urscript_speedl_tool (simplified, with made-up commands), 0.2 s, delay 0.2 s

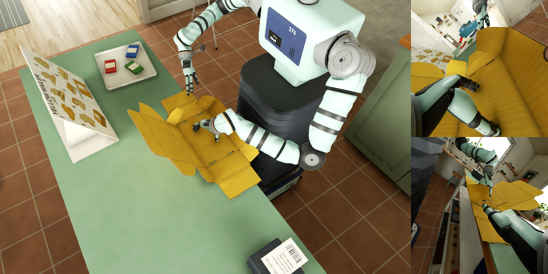R -71 943 935, 14 97 -18, -5 -18 -98, 23, tips 47 87 62, 22 121 81, 4 126 89. L -3 942 653, -2 100 1, 82 2 -57, 81, tips 13 7 103, 18 -89 104, 3 -90 105. Base. Camera 1775, -1 83 56, 100 1 0

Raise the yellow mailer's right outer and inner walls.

right: speedl(in_tool([0.072, -0.114, 0.066, -0.31, -0.29, 0.31]), a=5)
right: rq_move(181)
right: set_thumb([0.000, 0.000, 0.000])
right: set_index([0.000, 0.000, 0.000])
right: set_middle([0.000, 0.000, 0.000])
left: speedl(in_tool([0.000, 0.000, 0.000, 0.00, 0.00, 0.00]), a=5)
left: rq_move(2)
left: set_thumb([0.000, 0.000, 0.000])
left: set_index([0.000, 0.000, 0.000])
left: set_middle([0.000, 0.000, 0.000])
set_base([0.000, 0.000, 0.00])
